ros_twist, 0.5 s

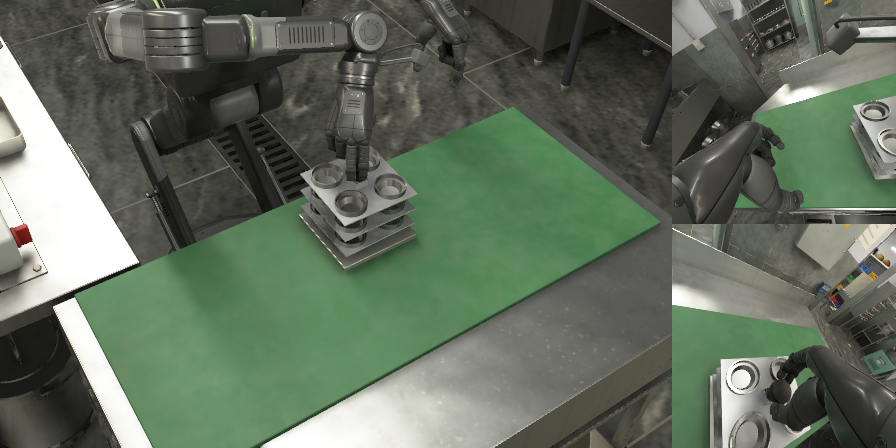R 489 14 173, 0 0 -100, 75 -66 0, 34, tips 13 21 124, 24 70 125, 6 70 125, -10 41 57, -22 41 52. L 398 246 222, 7 -19 -98, -94 -34 0, 44, tips 15 -6 124, 15 -87 125, 6 -43 74, -10 -40 66, -21 -39 59. Base. Camera 1326 -574 1079, -58 38 -72, 54 84 1

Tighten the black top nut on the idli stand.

right_twist: {linear: {x: 0.000, y: 0.000, z: 0.000}, angular: {x: -0.01, y: 0.01, z: 2.06}}
right_gripper: {position: 0.036}
right_thumb: {thumb_x: 0.004, thumb_y: 0.005, thumb_z: 0.000}
right_index: {index_x: 0.000, index_y: -0.001, index_z: 0.000}
right_middle: {middle_x: 0.000, middle_y: -0.001, middle_z: 0.000}
right_ring: {ring_x: 0.001, ring_y: -0.001, ring_z: 0.018}
right_little: {little_x: 0.002, little_y: -0.004, little_z: 0.016}
left_twist: {linear: {x: 0.001, y: -0.001, z: 0.000}, angular: {x: 0.00, y: 0.00, z: 0.00}}
left_gripper: {position: 0.044}
left_thumb: {thumb_x: 0.000, thumb_y: 0.000, thumb_z: 0.000}
left_index: {index_x: 0.000, index_y: 0.000, index_z: 0.000}
left_middle: {middle_x: 0.000, middle_y: 0.000, middle_z: 0.000}
left_ring: {ring_x: 0.000, ring_y: 0.000, ring_z: 0.000}
left_little: {little_x: 0.000, little_y: 0.000, little_z: 0.000}
cmd_vel: {linear: {x: 0.000, y: 0.000}, angular: {z: 0.000}}
